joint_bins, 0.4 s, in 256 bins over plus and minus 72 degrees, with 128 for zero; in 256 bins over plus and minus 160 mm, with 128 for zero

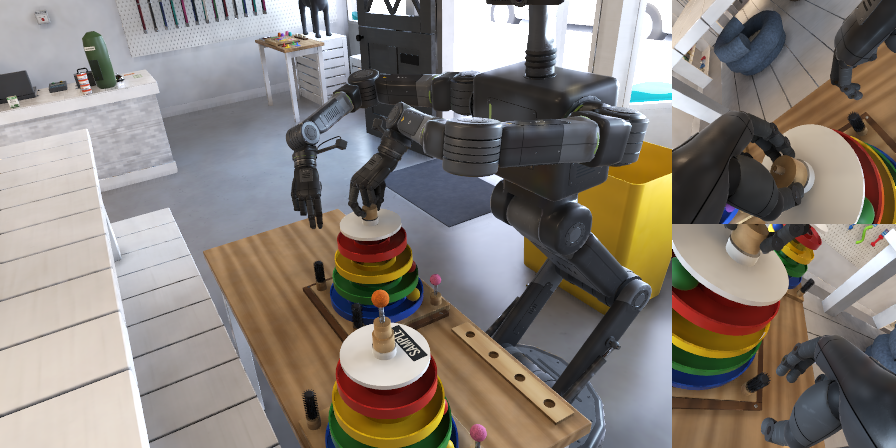R joints 91 64 -98 94 115 -52 -47, 480 -273 203, 0 0 -100, 40 92 0, 49, tips 15 15 124, 23 79 125, 6 79 125, -10 41 66, -21 39 60. L joints 102 -1 -96 103 63 -92 106, 400 -114 275, 0 1 -100, -100 -2 0, 26, tips 17 -26 124, 24 -66 124, 6 -68 124, -10 -40 61, -21 -39 55. Torso joints 297. Base. Camera 890 880 845, -33 -82 -48, -90 42 -10

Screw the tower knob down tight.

129 128 128 128 128 127 128 131 128 128 128 128 128 128 128 128 128 128 128 128 128 128 128 125 149 130 133 138 178 45 30 128 128 128 128 128 128 128 128 128 128 128 126 127 128 126 126 128 128 128
